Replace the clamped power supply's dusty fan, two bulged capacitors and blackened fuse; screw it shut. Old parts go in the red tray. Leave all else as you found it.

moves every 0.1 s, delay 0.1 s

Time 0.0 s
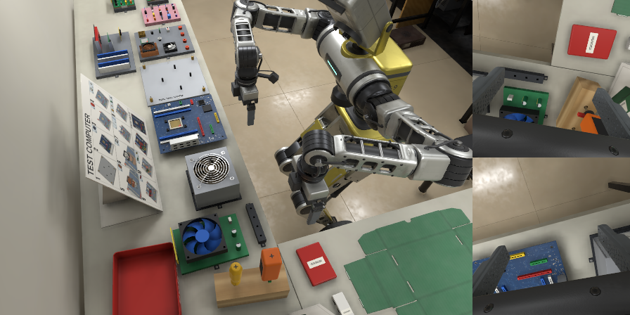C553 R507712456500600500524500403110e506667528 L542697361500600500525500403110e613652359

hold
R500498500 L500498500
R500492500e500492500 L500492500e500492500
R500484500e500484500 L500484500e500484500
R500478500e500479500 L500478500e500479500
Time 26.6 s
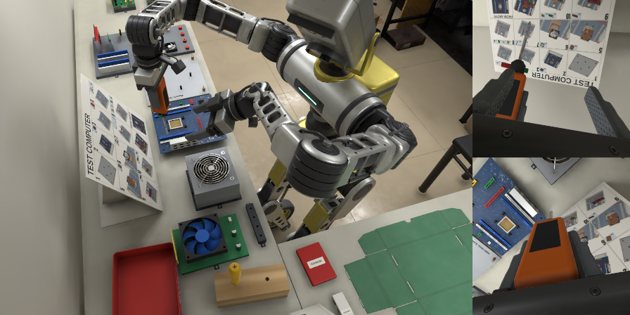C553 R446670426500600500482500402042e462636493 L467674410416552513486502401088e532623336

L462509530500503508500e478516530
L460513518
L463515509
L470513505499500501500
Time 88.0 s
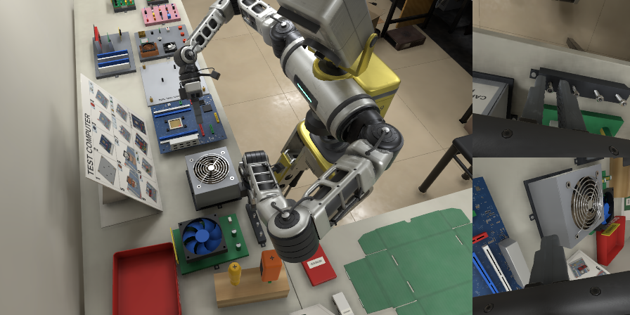C553 R469715445520571432520429432000e499659540 L512741383500600498528498404016e527656320

hold
hold
hold
hold
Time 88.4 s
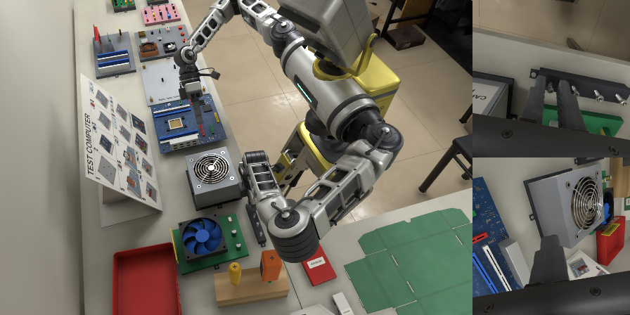C553 R469715445520571432520429432000e499659540 L512741383500600498528498404016e527656320

hold
hold
L500490500
L500480500
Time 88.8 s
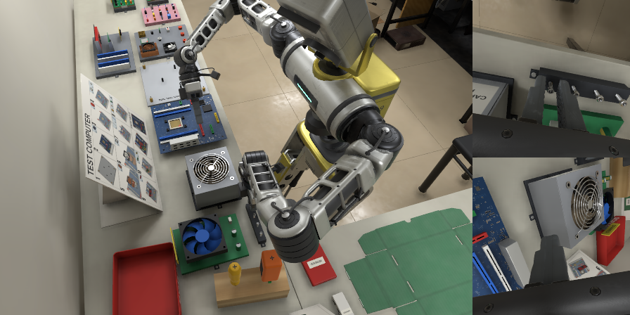C553 R469715445520571432520429432000e499659540 L512741383500600498528498404016e527656320

L500476500
L500477500
L500485500
hold
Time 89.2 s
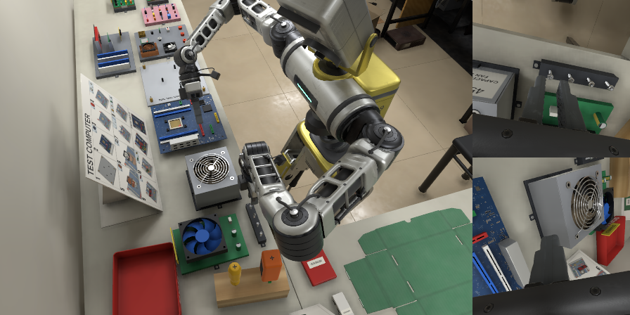C553 R469715445520571432520429432000e499659540 L512731383499600498528498404016e529651319

hold
hold
hold
B500500501
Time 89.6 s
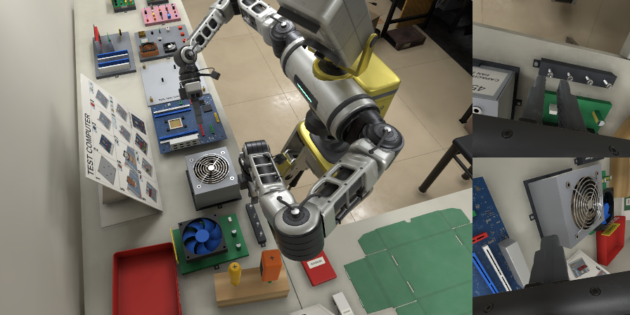C553 R469715445520571432520429432000e499659540 L512730383500600498528498404016e529650318

B500500509
B500500525
R500500499 B500500542
B500500555
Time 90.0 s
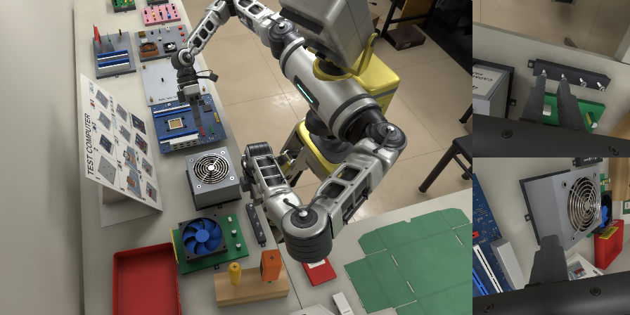C553 R468715441524571433523429433000e495659537 L514730380500600498533498406016e533650317

R500500499 B500500563
B500500566
B500500564
L501500500 B500500556
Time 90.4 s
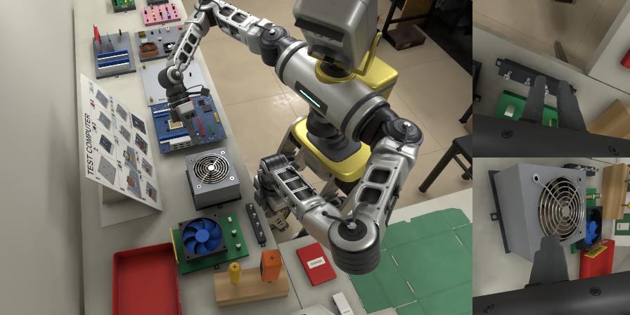C553 R468715421536571439536429439000e477659522 L524730370500600498550498414016e553650312

B500500544
L500500500 B500500529
B500500513
R500500501 L499500500
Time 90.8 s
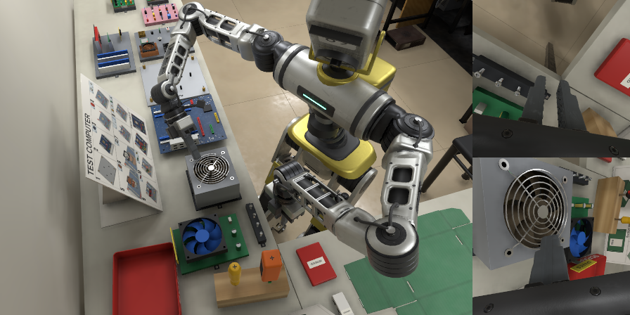C553 R470715409543571444543429443000e465659508 L532730365500600498560498420016e570650311

hold
hold
R500500500
hold
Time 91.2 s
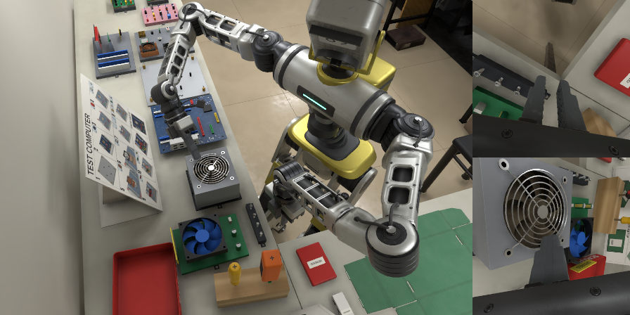C553 R470715409543571444542429443000e465659508 L532730365500600498560498420016e570650311

hold
hold
L485500506503503501484
R500501502500501500500 L469501512507507503500
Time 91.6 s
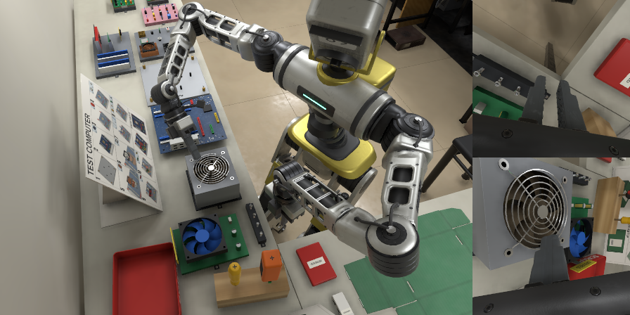C553 R470715409543571444542429443000e465659508 L531730366500600498560498420016e570650311

R501507511500505500500 L457501517509509504500
R503514522500509500500 L451501520511511505500
R504521532500513500500 L448501522512512506500
R503525537500516500500 L447501522512511506500e476512515
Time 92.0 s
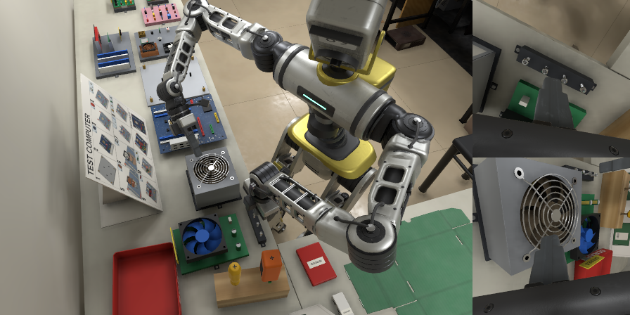C553 R470718414538571441538429440000e469657513 L515731372496599511549511414000e563655314

R504526538500517500500 L448500521511511506500e475514518
R504524533500515500500 L450500521510511506500e477519519
R505519514500510500500 L463503520508508504500e480515518
R506514495 L477507518505505502500
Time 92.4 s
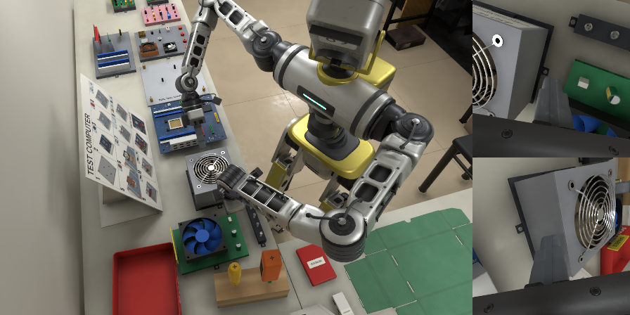C553 R472730430522571433522429433000e481651523 L490731382490595530531531410000e552661322

R504507489 L488505513
R502502492 L495502508
R501499495 L498500505
R502499495 L499500504
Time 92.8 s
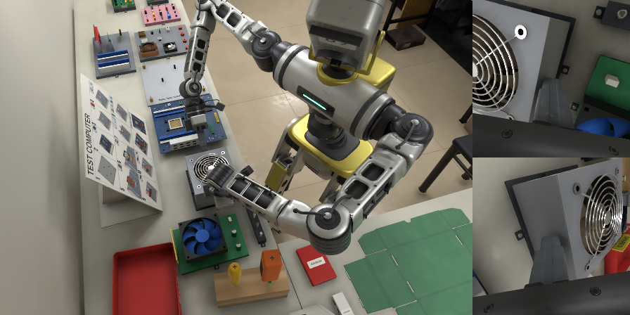C553 R473733427521571433521429432000e478652521 L485733387491594532528534410000e547665327

hold
hold
L500500504501500501500
hold
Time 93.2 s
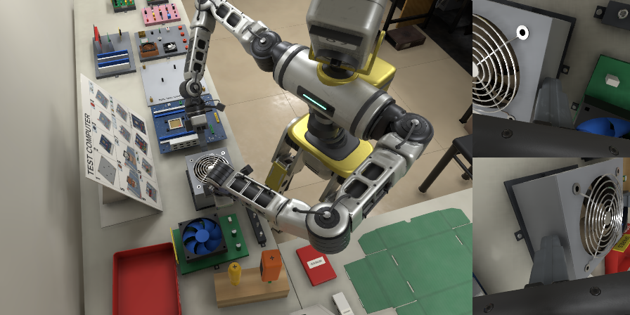C553 R473733427521571433521430432000e478653521 L485733387491594532528533410000e547665327

hold
R501494496 L500495504
R501488497 L500488504
R502478496499500500500 L499478504
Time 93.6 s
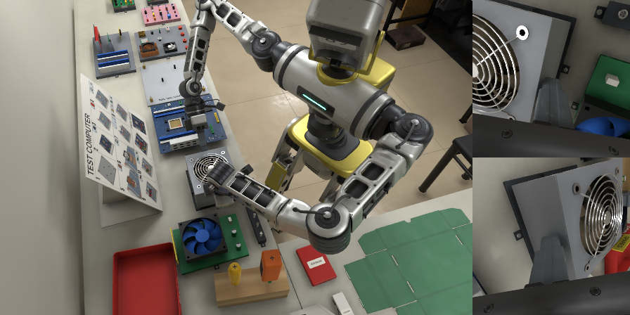C553 R473732427521571433521430432000e478652521 L485732387490594532528533410000e547664327

R502471496 L500471504
R502466496 L500466504
R501464497 L500463504
R501463497 L500462504
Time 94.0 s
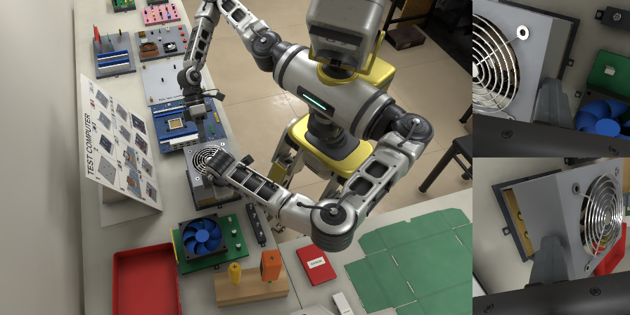C553 R473721427520572433521430432000e483649524 L485722387490594531528533410000e547659326

R502464494 L501464502e503480498
R504470482499498500500 L504471491502498500500
R505478469499496500500 L508478478502496500500
R508485460499494500500 L513484469502495500500
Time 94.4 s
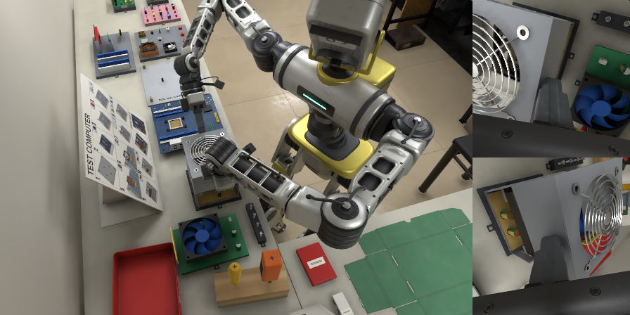C553 R474706423521572434522430432000e487648526 L487706383489594531530533411000e549651324

R513489457498493499500 L519488467501495500500
R520492458498493499500 L526491469501494500500
R525494461499494500500 L532494472501494501500e542496477
R530495464499494500500 L536496475502494501500e544495480
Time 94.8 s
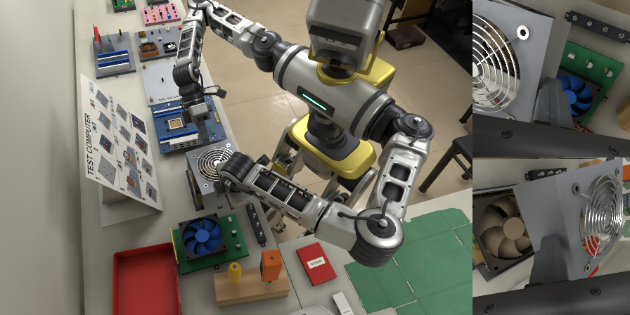C553 R480702407528571436528430434000e471655515 L496702368487594530538533413000e562649315

R533496467499493500500 L538497477502494500500
R534497469498493500500e473512461 L539497479501494500500
R535498469498494500500e475511457 L541498480501494500500
R537498471499494500500 L542499481501494500500
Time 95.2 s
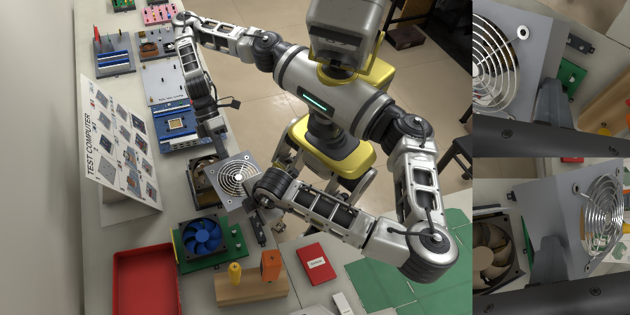C553 R493701394533571438534430437000e459661500 L513701357484594529545533417000e582648308

R537499471499493499500 L541499482501494500500
R537499472499493499500 L541500483502494500500
R537499472499494499500 L541500483502495501500
R538499473499494500500 L542500484501495501500
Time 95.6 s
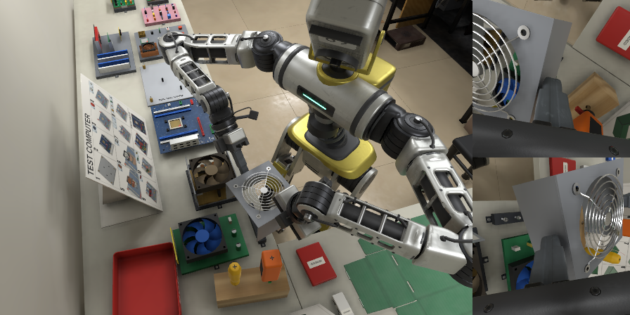C553 R508701383539572442539430440000e451667480 L531701348481594527553533422000e605650306

R538500473498494500500 L542500484501494500500
R538500474498494499500e501507445 L542501485501494500500
R539501475499493499500 L543502486501494500500
R540501475499493500500 L543502487501494501500
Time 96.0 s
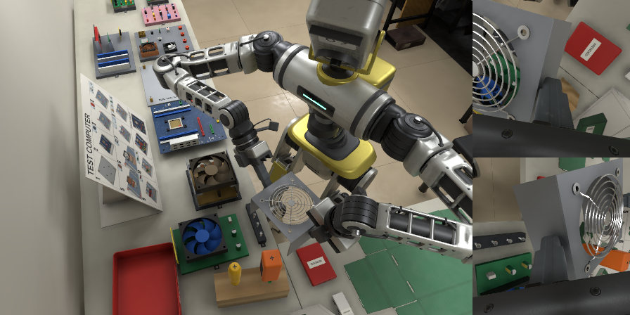C553 R524701373544571446544430444000e450671458 L549702341479594525560533427000e629653312

R540501476499494500500 L543502488501494501500
R540501477499494499500 L543502489502495500500
R541503479499494499500 L544503490502495500500
R541504479498494499500 L544504491501494501500e539511547
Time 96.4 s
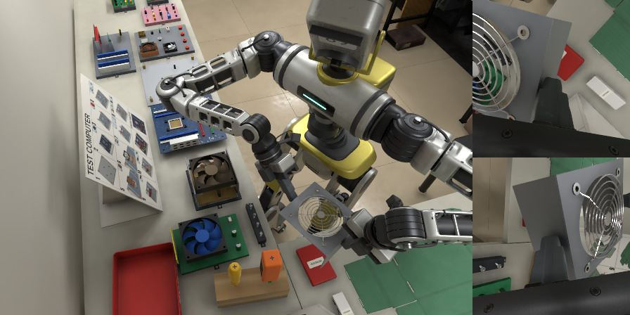C553 R540703364549572450549430448000e454673436 L568703334477594524566533432000e650656327

R542503480498494500500 L544504492501494501500
R542503481499493500500 L544505493501494500500
R542504482499493499500 L544506494501494500500
R542505482499494499500 L544506494501494500500e519507547
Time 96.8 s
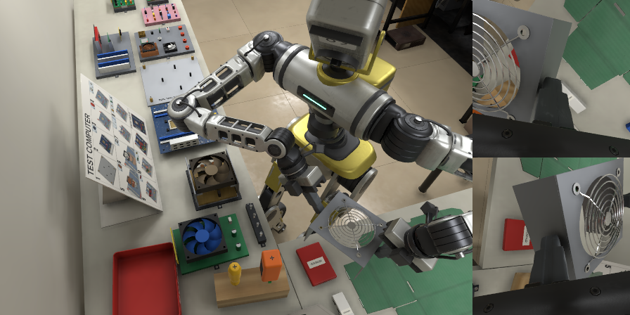C553 R555704358552572454554430453000e464676419 L586705330475594522571533438000e665660347

R543505483499494499500 L543505494501494501500e513507543
R542506483499494499500 L542507494501495501500e511505541
R540509484499494499500 L540511495501495500500e506504533
R535516486499495499500 L534518496501496500500
